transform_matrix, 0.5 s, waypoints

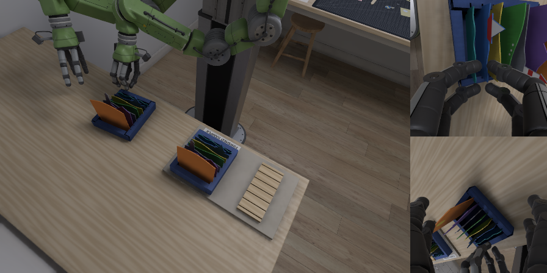R 487 -258 979, 31 35 -88, -56 -68 -47, 126, tips 19 -74 147, 18 74 147, -18 74 147, -18 -74 147. L 380 -158 916, 38 7 -92, 92 10 39, 6, tips 18 18 146, 18 -4 144, -18 -4 144, -18 18 147. Base. Camera 811 417 1574, -50 -26 -82, -54 84 6
right matrix: 0.766 -0.564 0.310 0.487 -0.643 -0.682 0.348 -0.258 0.015 -0.466 -0.885 0.979; gripper: 0.126; thumb: 0.019 -0.074 0.147; index: 0.018 0.074 0.147; middle: -0.018 0.074 0.147; ring: -0.018 -0.074 0.147
left matrix: -0.120 0.917 0.379 0.380 0.992 0.100 0.072 -0.158 0.028 0.385 -0.922 0.916; gripper: 0.006; thumb: 0.018 0.018 0.146; index: 0.018 -0.004 0.144; middle: -0.018 -0.004 0.144; ring: -0.018 0.018 0.147
base: 0.000 0.000 0.000

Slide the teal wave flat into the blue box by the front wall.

right matrix: 0.766 -0.564 0.310 0.487 -0.643 -0.683 0.346 -0.257 0.017 -0.464 -0.886 0.979
left matrix: -0.122 0.918 0.378 0.363 0.992 0.100 0.077 -0.111 0.032 0.384 -0.923 0.989; gripper: 0.007; index: 0.018 -0.004 0.145; ring: -0.018 0.019 0.146
